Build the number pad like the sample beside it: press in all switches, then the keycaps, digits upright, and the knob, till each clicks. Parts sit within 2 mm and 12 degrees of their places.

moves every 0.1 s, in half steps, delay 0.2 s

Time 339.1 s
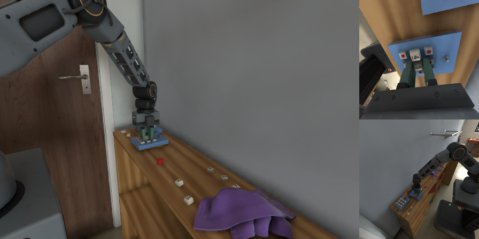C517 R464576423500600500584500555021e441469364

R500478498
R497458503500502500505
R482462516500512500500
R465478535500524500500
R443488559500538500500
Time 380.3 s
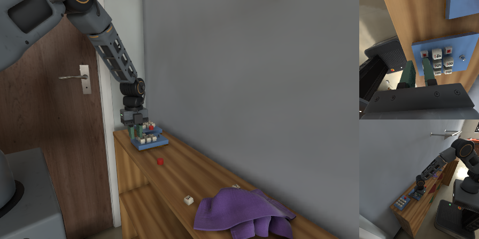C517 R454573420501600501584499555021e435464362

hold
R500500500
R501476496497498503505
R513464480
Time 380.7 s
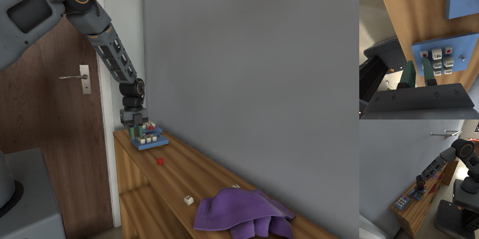C517 R454573420501600501584498555021e435464362

R526468457500496500500
R545480430500494500500
R560486409500494500500
R567492398500494500500
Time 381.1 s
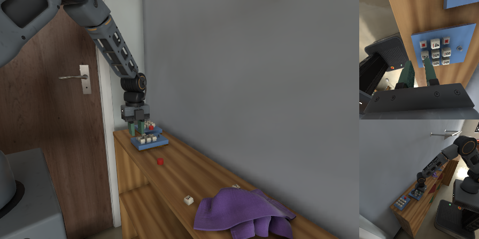C517 R457567415500600500583500556026e436459357

R567498398500492500500
R567502397500492500500
R567504397498492500500
R568506395498492500500
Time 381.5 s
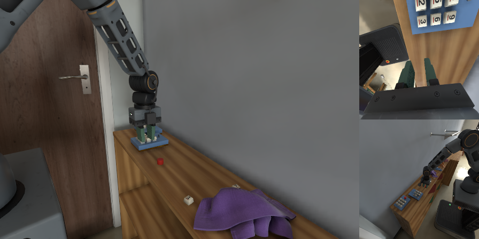C517 R471566394500600500580500561026e441452345

R567508397498492500500
R569510397498492500500
R569514399500492498500
R567520398500494498500
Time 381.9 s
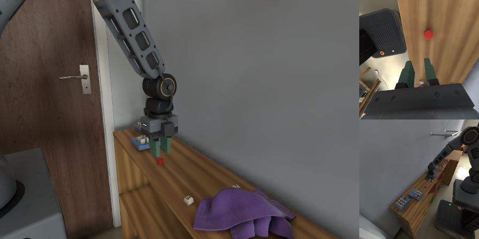C517 R486567371499600500576500565026e448450335

R564526402498494500500
R545528430498494500500
R525524463
R511514486
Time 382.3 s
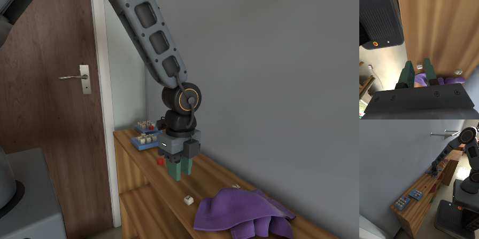C517 R500571349499600501572500569026e457452326

hold
hold
R500500500
R500502500
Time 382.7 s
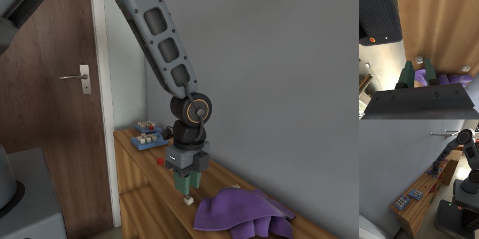C517 R504574344500600500571500570026e460454325

R500510500
R500518502
R501528502
R502534500
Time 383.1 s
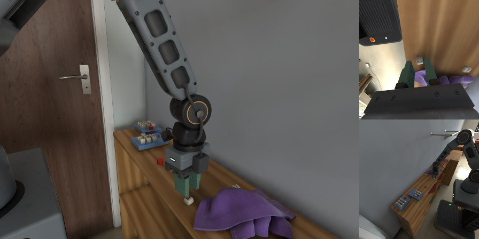C517 R504576344500600500571500570026e461454325

R500530500
R500520500
R500512500
hold
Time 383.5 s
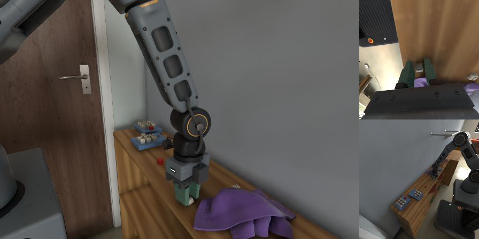C517 R504582344500600500571500570026e465458327

R500502500
R500500500500500500475
hold
hold
hold
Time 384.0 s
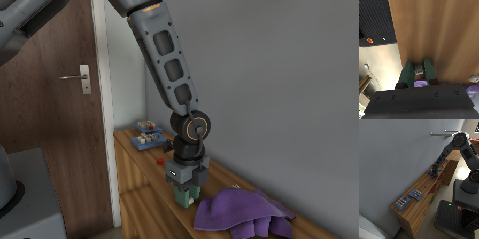C517 R504583344500600500571500570026e466459327

hold
hold
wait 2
R500488500
R498472501
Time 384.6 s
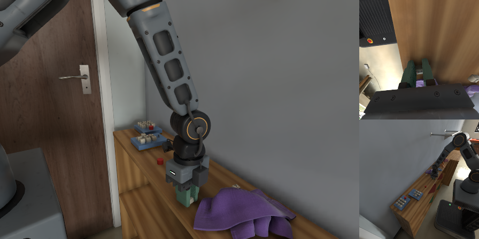C517 R504583344500600500571500570017e466459327

R491462510
R483456527500502498500
R468456556503504497500
R450458583505504495500
